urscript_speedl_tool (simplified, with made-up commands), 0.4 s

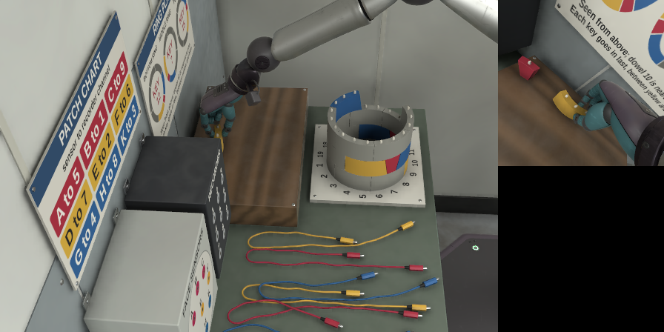R -145 1016 1122, -3 100 0, -100 -3 -2, 4, tips 15 34 125, 15 62 126, 7 43 74, -10 40 66, -21 39 60. Base. Camera 1064, -5 71 70, 100 7 0

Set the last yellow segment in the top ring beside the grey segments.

speedl(in_tool([-0.002, -0.009, -0.043, 0.00, 0.00, -0.03]), a=5)
rq_move(254)
set_thumb([0.001, 0.016, -0.004])
set_index([0.003, -0.016, -0.005])
set_middle([0.000, 0.000, -0.010])
set_ring([0.000, 0.000, -0.010])
set_little([0.002, 0.001, -0.008])
set_base([0.000, 0.000, 0.000])
